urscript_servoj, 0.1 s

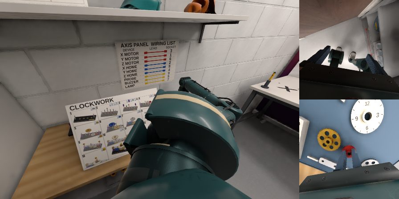R joints 119 135 -106 77 70 -91 40, 27 -719 827, 0 0 -100, -100 9 0, 16. L joints 4 27 -48 114 18 -89 60, 292 112 665, 10 -6 -99, 13 -99 7, 110. Torso joints 367. Base. Head -72 34. Camera 56 -84 1313, 25 -79 -57, -95 -31 0
servoj([2.0691, 2.3573, -1.8428, 1.3471, 1.2142, -1.5825, 0.6961]) # right
rq_move(217) # right
servoj([0.0632, 0.4747, -0.8334, 1.9967, 0.3151, -1.5614, 1.0494]) # left
rq_move(0) # left
set_torso([0.367])
set_base([0.000, 0.000, 0.0000])
set_head([-1.2600, 0.6014])

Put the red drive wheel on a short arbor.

servoj([2.0629, 2.2741, -1.8001, 1.3231, 1.2304, -1.6405, 0.7940]) # right
rq_move(255) # right
set_base([0.000, 0.000, 0.0001])
set_head([-1.2580, 0.6014])
